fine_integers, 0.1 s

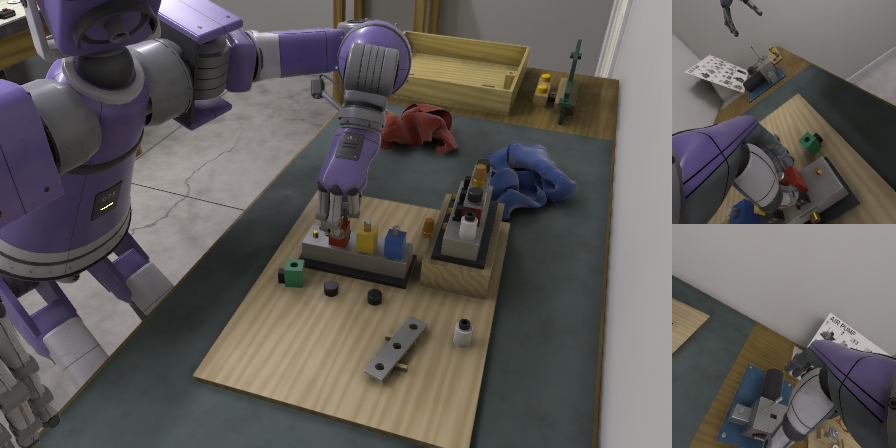R 417 -375 248, 0 0 -100, 100 0 0, 96, tips 15 -12 123, 21 106 124, 4 106 125, -13 107 122. L 397 127 84, 2 0 -100, -24 97 0, 21, tips 15 -27 124, 24 -64 126, 7 -63 126, -10 -42 56. Base. Camera 790 -486 603, -44 68 -58, 84 55 0
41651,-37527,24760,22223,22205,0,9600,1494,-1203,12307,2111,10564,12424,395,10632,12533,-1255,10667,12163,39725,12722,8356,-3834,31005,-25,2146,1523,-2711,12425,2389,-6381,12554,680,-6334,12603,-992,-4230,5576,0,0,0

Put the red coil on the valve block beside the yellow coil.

41648,-37525,24762,22222,22205,-1,9600,1492,-1200,12307,2112,10562,12425,393,10631,12533,-1256,10666,12164,39716,12725,8306,-3832,31006,-22,2226,1523,-2611,12425,2389,-6481,12554,680,-6434,12603,-992,-4130,5576,-11,-7,1
